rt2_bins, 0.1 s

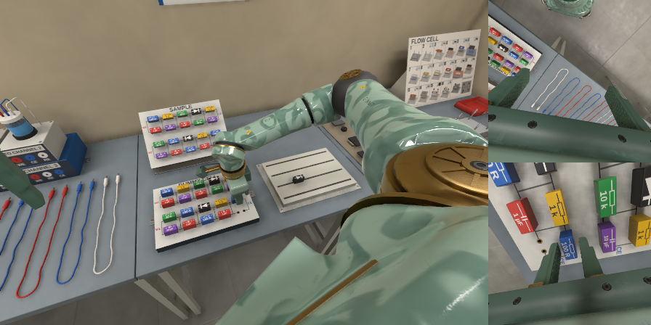R 384 -305 48, -4 -6 -100, 90 -43 -1, 28. L 341 76 414, 0 0 -100, 0 100 0, 110. Base. Head -44 46. Camera 95 -56 596, 50 -48 -72, -69 -72 0

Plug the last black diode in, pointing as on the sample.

0 126 125 134 128 128 128 191 128 128 128 128 128 128 0 128 128 128 128 128
